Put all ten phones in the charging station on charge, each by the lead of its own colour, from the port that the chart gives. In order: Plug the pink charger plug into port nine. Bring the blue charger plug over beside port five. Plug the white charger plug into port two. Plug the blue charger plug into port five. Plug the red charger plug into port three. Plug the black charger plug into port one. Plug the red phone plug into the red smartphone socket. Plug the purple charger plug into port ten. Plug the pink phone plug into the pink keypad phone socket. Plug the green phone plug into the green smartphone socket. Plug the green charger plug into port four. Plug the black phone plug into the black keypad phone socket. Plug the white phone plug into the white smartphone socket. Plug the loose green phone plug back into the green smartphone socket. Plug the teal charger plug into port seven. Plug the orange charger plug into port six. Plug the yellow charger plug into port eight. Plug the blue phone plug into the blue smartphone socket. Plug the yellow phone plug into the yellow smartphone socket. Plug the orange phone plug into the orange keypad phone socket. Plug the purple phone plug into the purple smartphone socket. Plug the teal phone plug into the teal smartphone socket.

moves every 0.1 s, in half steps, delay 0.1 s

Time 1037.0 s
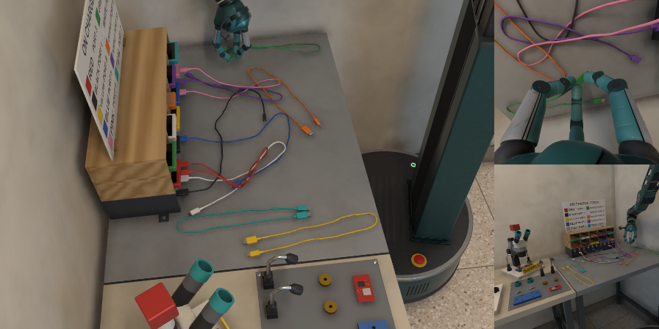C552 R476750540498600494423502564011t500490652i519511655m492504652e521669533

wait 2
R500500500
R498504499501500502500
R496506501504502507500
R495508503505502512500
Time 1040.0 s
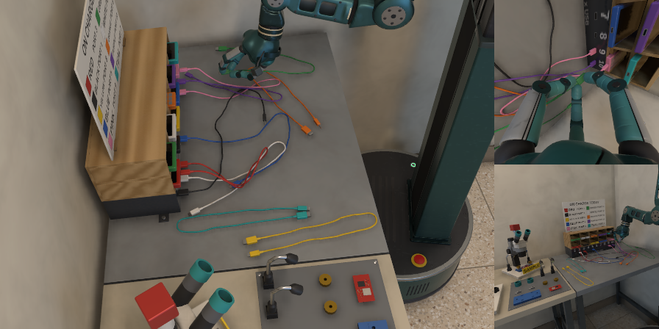C552 R474741508428569511448436557011t500490652i519511655m492504652e573696510

R481482399486500527500
R481482399482500526500
R481484399480500526500
R480484401477500523500
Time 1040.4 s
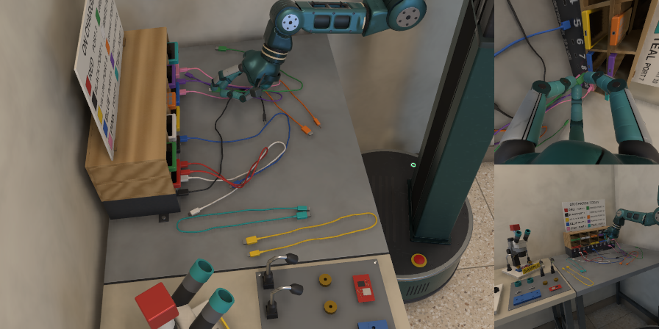C552 R470736486416554505461433563011t500490652i519511655m492504652e576696509

R478484400476500520500
R478482400476500518500
R478482400475500516500
R478482400476500512500
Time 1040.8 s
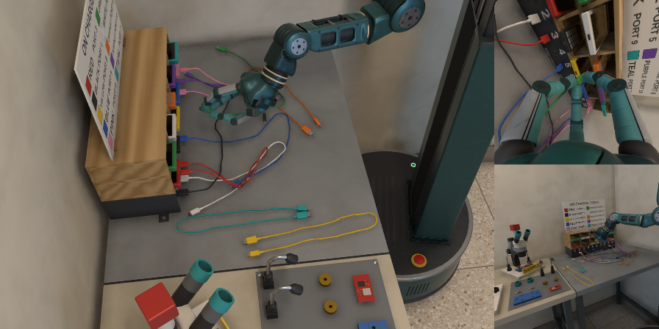C552 R466732465409542498471440574011t500490652i519511655m492504652e572695506

R476482402476498510500
R472484409481498507500
R467486420484498506500
R462490444
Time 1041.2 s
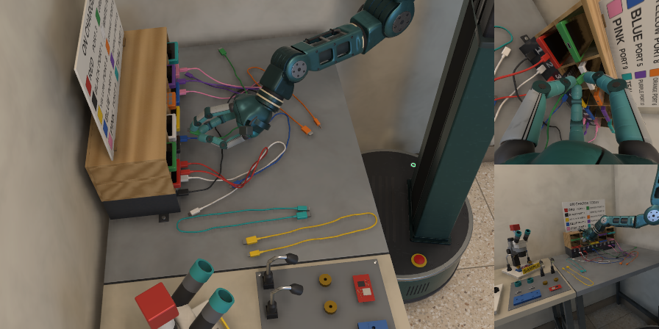C552 R460728445407535493474450583011t500490652i519511655m492504652e563694499

R463494469496500501500
R477496487498500499500
R490498497
hold
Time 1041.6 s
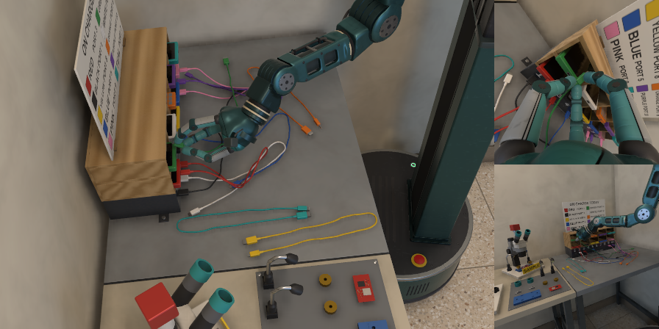C552 R454727438406534491475453584011t500490652i519511655m492504652e558692495

hold
hold
hold
hold
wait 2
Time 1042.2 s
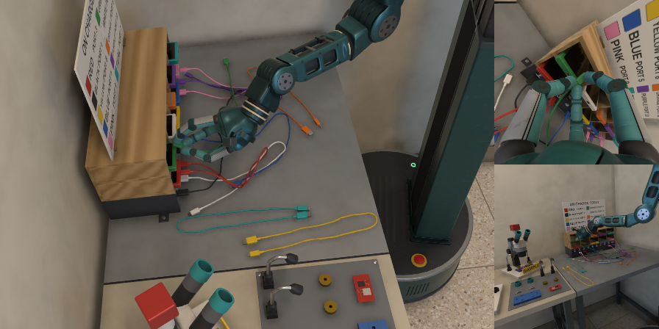C552 R454727438406534491475453584011t500490652i519511655m492504652e558692496

R490498499
R482496499498500499500
R485490500
R498486501500500500500
R504484501
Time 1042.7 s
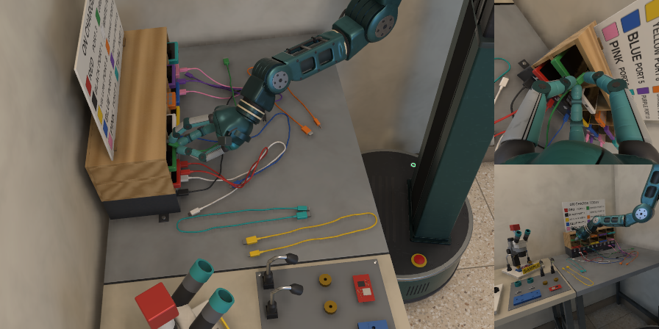C552 R451726438407534491474453585011t500490652i519511655m492504652e556691495

R506484500
R506484500t500502501m503498499
R504484501t500504500m505497497
R502484501t500506500m507496496
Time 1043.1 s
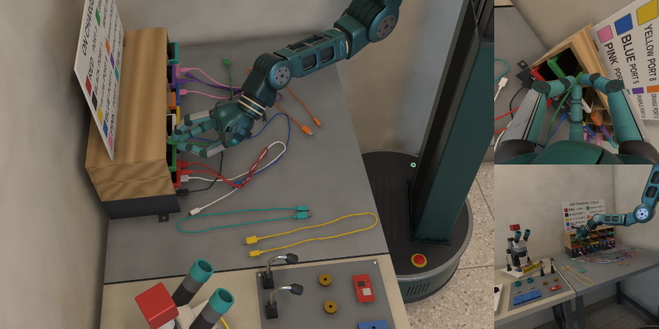C552 R453723439407534491474453585007t500489654i513508653m492505653e557692495

R502486501t500508498m509495495
R500490500t500510496m510494494
R500492500t500510494
hold
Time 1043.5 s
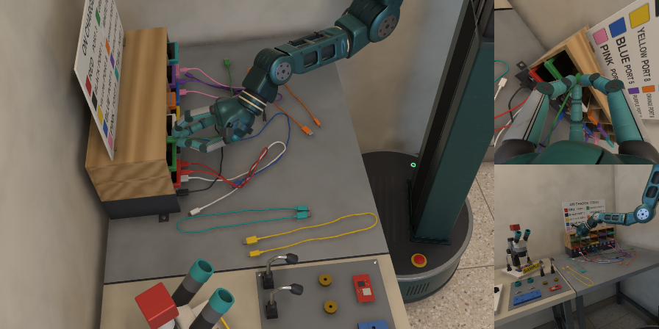C552 R453720439407534491474453585006t500491654i513508653m492505653e557692496

hold
hold
hold
hold
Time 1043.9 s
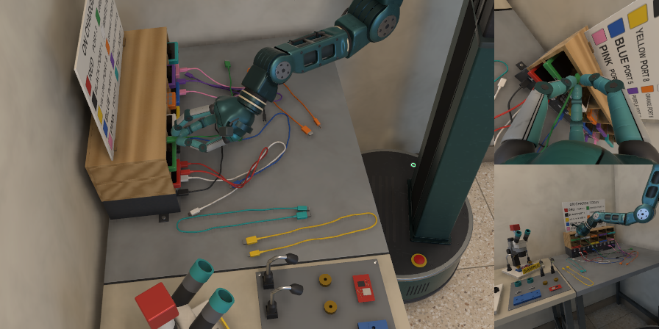C552 R453720439407534491475453585006t500491654i513508653m492505653e557692496

hold
hold
hold
hold
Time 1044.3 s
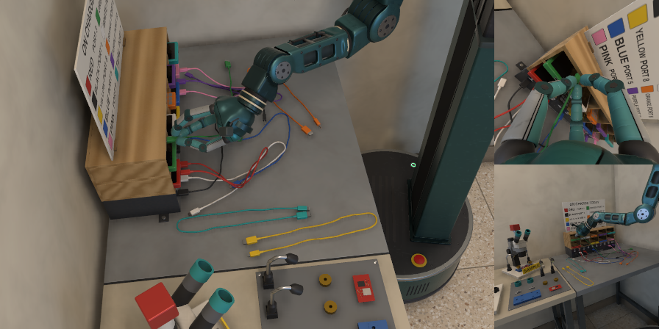C552 R453720439407534491475453585006t500491654i513508653m492505653e557692496

hold
R500500500
hold
hold
